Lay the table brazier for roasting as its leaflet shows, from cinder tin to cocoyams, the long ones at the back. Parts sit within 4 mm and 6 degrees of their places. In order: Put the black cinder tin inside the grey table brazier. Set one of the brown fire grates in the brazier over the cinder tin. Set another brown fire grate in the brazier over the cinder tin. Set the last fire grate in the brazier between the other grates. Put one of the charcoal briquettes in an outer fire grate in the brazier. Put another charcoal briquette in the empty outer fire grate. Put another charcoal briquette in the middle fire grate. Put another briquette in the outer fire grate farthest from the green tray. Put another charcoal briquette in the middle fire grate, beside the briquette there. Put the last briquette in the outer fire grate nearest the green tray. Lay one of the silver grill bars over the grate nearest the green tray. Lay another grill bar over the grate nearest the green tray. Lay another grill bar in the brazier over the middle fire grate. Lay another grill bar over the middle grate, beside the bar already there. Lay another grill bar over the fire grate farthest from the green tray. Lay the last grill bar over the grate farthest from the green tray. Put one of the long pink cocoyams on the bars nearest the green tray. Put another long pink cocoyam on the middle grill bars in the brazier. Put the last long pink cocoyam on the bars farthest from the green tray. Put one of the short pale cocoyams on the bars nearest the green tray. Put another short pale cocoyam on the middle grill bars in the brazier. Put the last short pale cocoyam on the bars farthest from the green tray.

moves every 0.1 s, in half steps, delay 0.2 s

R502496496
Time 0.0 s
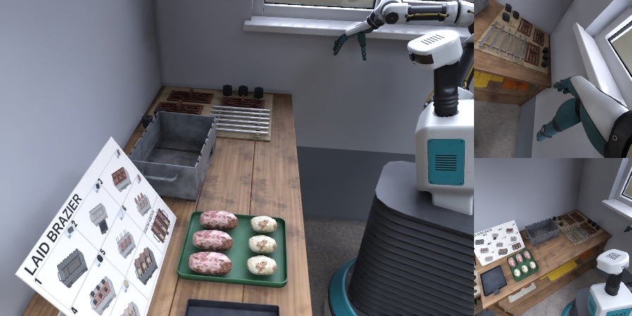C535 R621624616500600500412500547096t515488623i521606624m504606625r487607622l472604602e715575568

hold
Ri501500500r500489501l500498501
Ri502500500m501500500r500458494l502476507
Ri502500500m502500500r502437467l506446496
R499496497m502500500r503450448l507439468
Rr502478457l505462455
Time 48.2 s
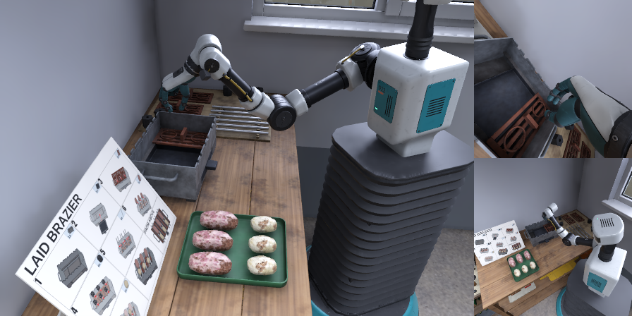C535 R457640519495599515402498482020t515530625i524564625m506565626r490540566l479539559e542643523

hold
hold
hold
hold
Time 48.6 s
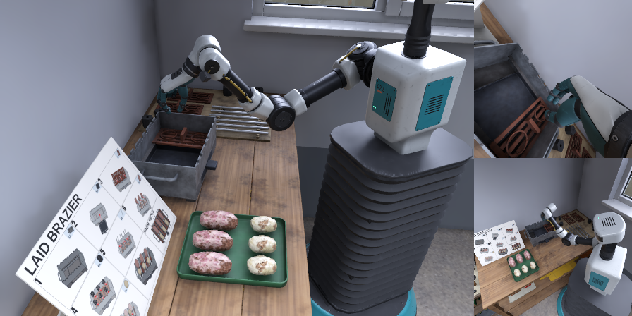C535 R457639517495599515402498481020t515530625i524564625m506565626r490540566l479539559e542643523

hold
hold
hold
R500502526498504499500t500498500i500502500m500501500
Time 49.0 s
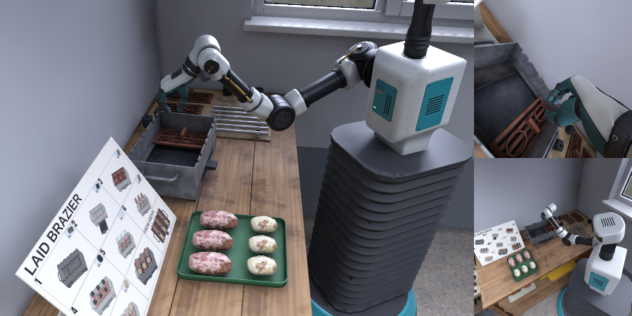C535 R457640518495599515402498481020t515530625i524564625m506565626r490540566l479539559e542643524

R494508559496510500500
R489516596492516499500
R488522613487520499500
R489526622488518497500
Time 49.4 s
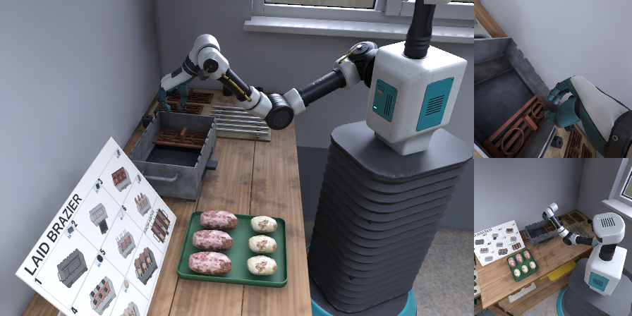C535 R455642530497599512401498488023t515528625i524566625m506566626r490540566l479539559e541645532

R489532620490514498500
R489534620492512499500
R489538620494510499500
R490538618496508500500
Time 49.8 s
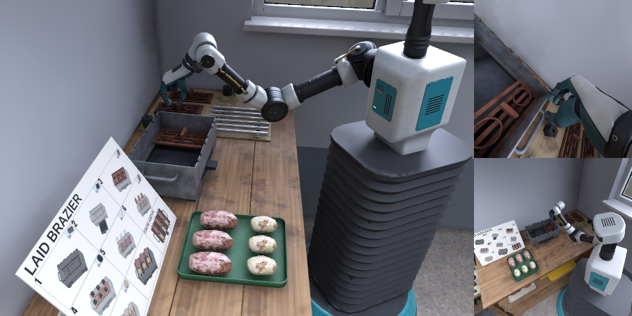C535 R453649553499600505400499498023t515528625i524566625m506566626r490540566l479539559e541648552

R490540618496508500500
R490540618496508500500
R490540618498508499500
R491540616498506499500
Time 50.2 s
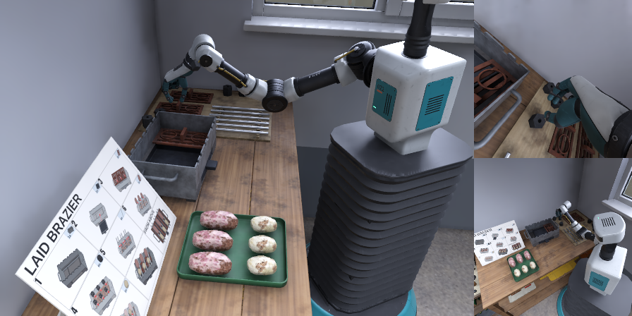C535 R451657573500600502400499502023t515528625i524566625m506566626r490540566l479539559e545647571

R489540615497506501500
R490544613497506501500
R491546612499508502500
R494542589500506500500
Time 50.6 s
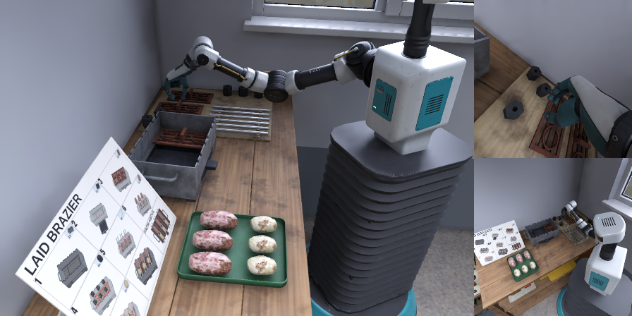C535 R448665595500600500400500506023t515528625i524566625m506566626r490540566l479539559e547643582

R496534564500504500500
R499520532
hold
hold
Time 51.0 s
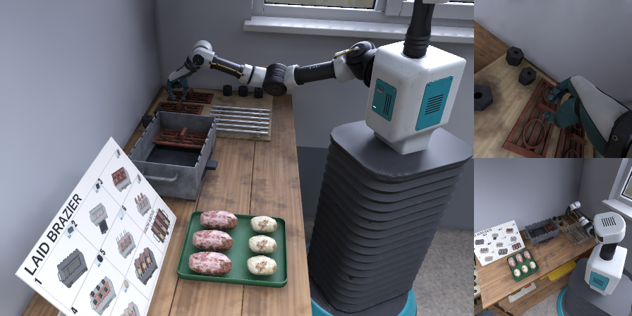C535 R447673609501600500400501509023t515528625i524566625m506566626r490540566l479539559e546639584

hold
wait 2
R504514500
R504530500499502502500
R504538500
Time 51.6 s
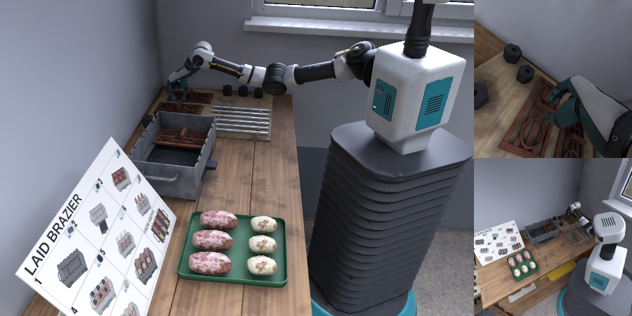C535 R447674610500600500400500509023t515528625i524566625m506566626r490540566l479539559e546639584

R505528498
R503514497
R503504497
hold
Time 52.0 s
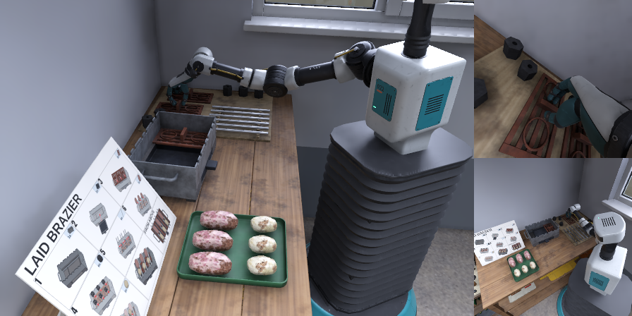C535 R447680610500600500401500510023t515528625i524566625m506566626r490540566l479539559e547641583

hold
hold
Rt500506500i500495500m500494500
hold
Rt500506500i500494500m500494500
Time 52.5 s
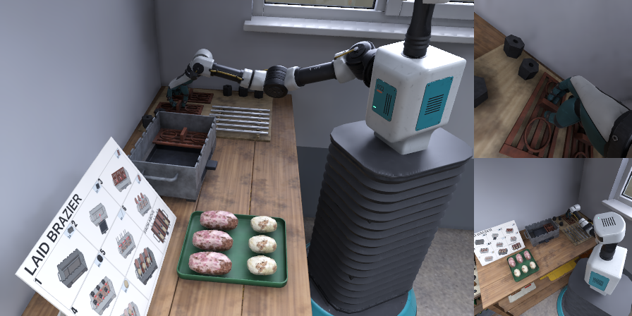C535 R447681610500600500401500510018t515530625i524563626m506563626r490540566l479539559e547641583

Rt500506500i500494500m500494500
Rt500505500i500494500m500494500
Rt500500499i500494500m500499499
Rt501507498i499497499m500496498
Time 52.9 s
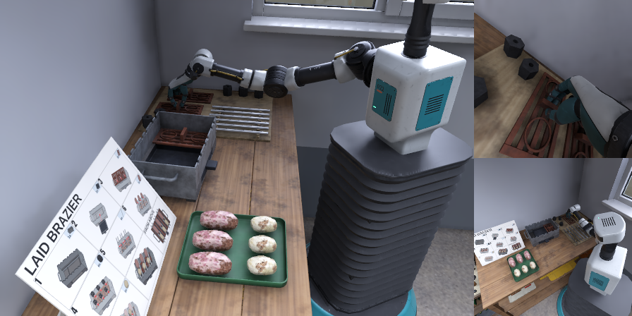C535 R447681610500600500401500510009t515534625i524558626m506558627r490540566l479539559e547641583

Rt501513496i499496498m500494497r500500497l500500498
Rt502518494i498494497m500492496l501500497
Rr500500497
R505488498i499493497m499492496r500500497l501501497
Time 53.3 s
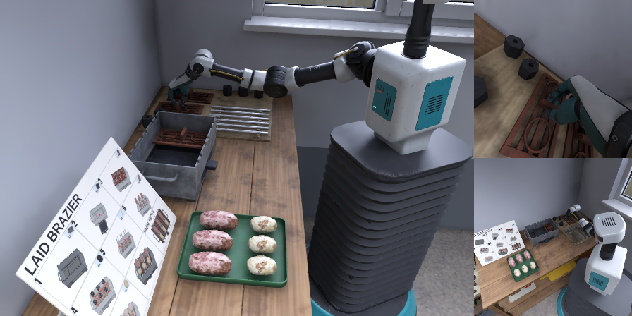C535 R447681610500600500401500510008t515535625i524557626m507557626r490540564l479539558e547641583

R505474498
R507452494t501516495i499492497r500500497l500500498
R511424485r500501497l500500498
R519408467
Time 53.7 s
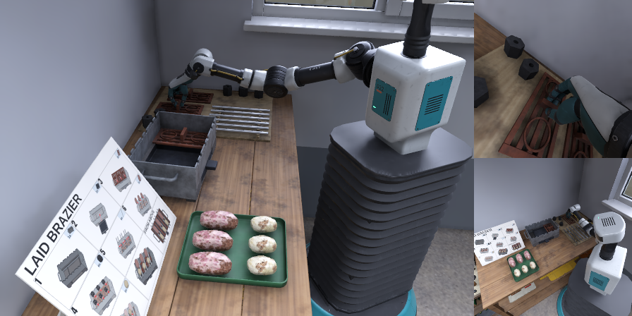C535 R447678609500600500401500510007t515535625i524558625m506557626r490540561l479540555e547641584

R527400442r500501497l500501498
R529406419
R526414405
R521426396r500501499l500501499
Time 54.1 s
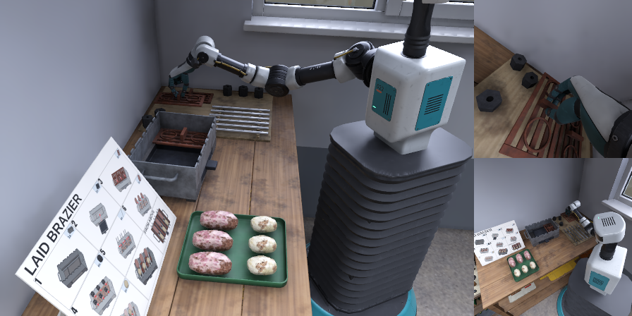C535 R451660598499600500401499510007t515535625i524557625m506557626r490541557l478541552e550642586

R515432391
R510440387500502500500
R507446383
R503452382501502498500
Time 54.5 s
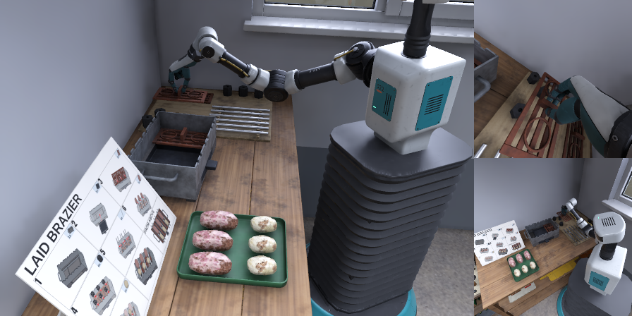C535 R453650580499600500401499511007t515535625i524557625m506557626r490542556l478542551e546644576

R502458381
R501464376500502500500
R503470377
R503474377500502500500
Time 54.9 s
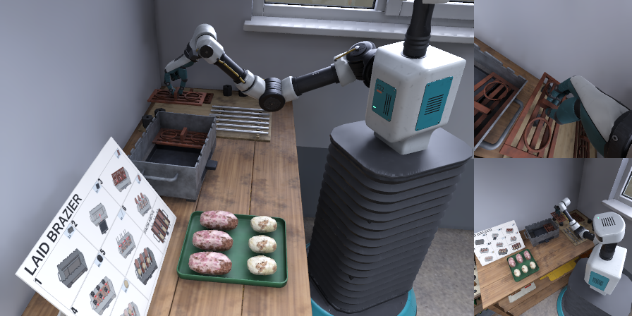C535 R453643557500600500401500512007t515535625i524557625m506557626r490542556l478542551e540644556

R503480377
R504484375
R507488374
R508492377500502500500
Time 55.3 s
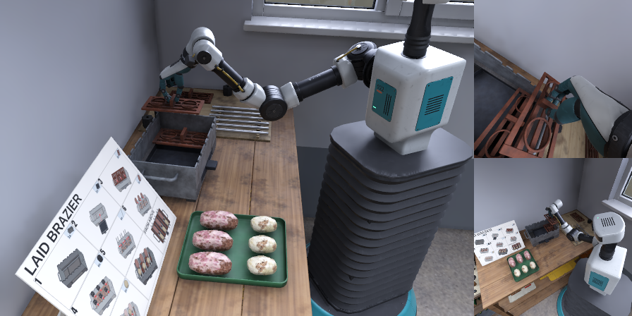C535 R453640534500600500401500513007t515535625i524557625m506557626r490542556l478542551e539642536

R508496377
R507498374
R508500375
R508504375
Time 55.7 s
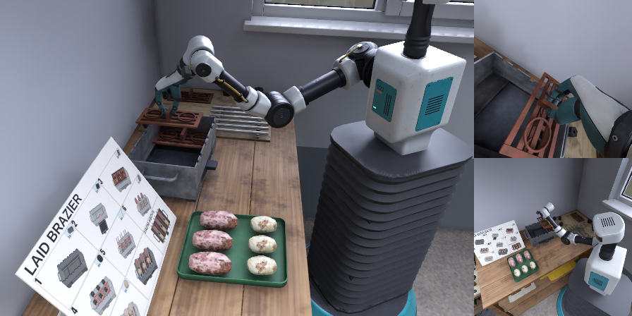C535 R454641510500600500401500514007t515535625i524557625m506557626r490542556l478542551e541638518

R509508378
R510512391
R508516416
R505514448
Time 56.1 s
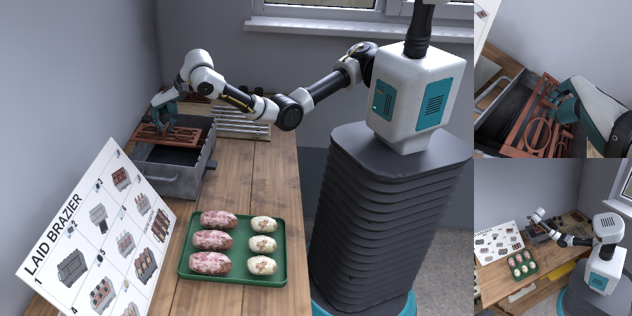C535 R455644485501600501401500514007t515535625i524557625m506558626r490542556l478542551e546633505

R504504476
Rt502516494r499501499
hold
R504494500
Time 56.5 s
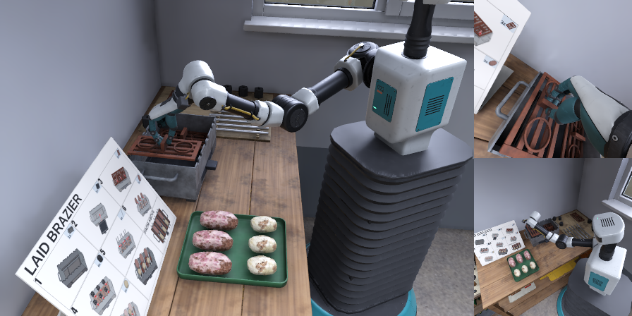C535 R455646481500600500401500514007t515535625i524557625m506558626r490542556l478542551e547632502

hold
hold
R503498499499502502500
R503504497
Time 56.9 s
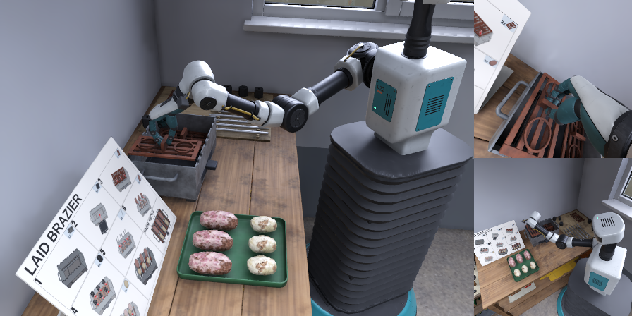C535 R455646481500600500401500514007t515535625i524557625m506557626r489543556l478542551e547632502

R503516497499502502500
R503526499
R504546500
R503560499
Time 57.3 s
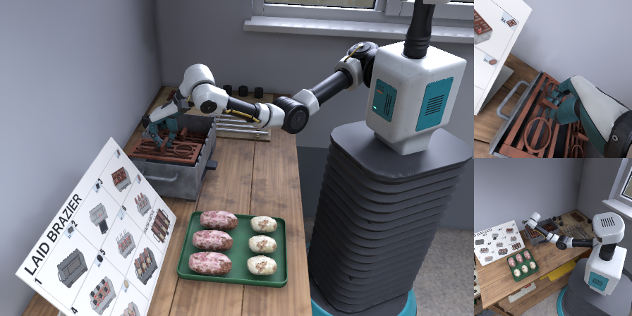C535 R455651480500600500401500515007t515535625i524557625m506557626r489543556l478542551e548634502

R503566497
R503564493
R502546490
R503526488
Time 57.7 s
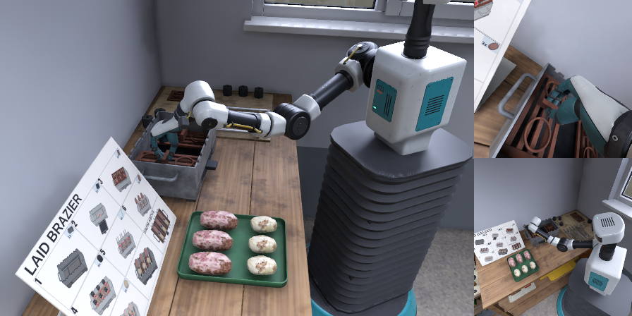C535 R455663480500600500401500515007t515535625i524557625m506557626r489543556l478542551e551641503

R501508492
hold
hold
hold
